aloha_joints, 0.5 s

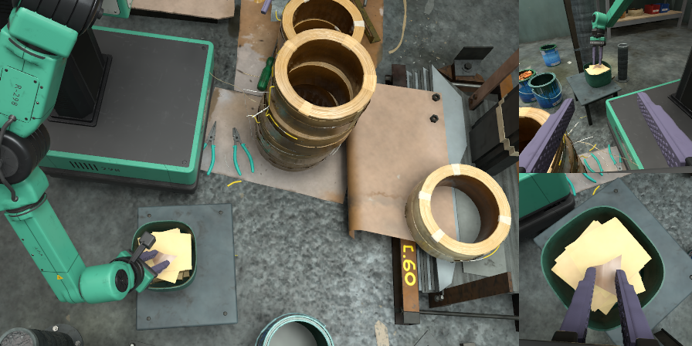R joints -33 36 19 49 -85 59 -131, 178 -434 311, 25 37 -90, 83 -56 0, 24. L joints -5 38 -7 101 108 -95 89, 300 117 533, -29 -91 -31, -96 29 2, 80. Torso joints 464. Camera 333 -610 1432, 4 34 -94, 99 10 8
[-0.089, 0.662, -0.123, 1.758, 1.891, -1.656, 1.550, 1.00, -0.576, 0.630, 0.335, 0.849, -1.477, 1.028, -2.281, 0.31, 0.464]

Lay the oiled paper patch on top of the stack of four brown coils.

[-0.089, 0.662, -0.123, 1.759, 1.891, -1.656, 1.551, 1.00, -0.509, 0.615, 0.301, 0.771, -1.484, 1.017, -2.324, 0.31, 0.464]
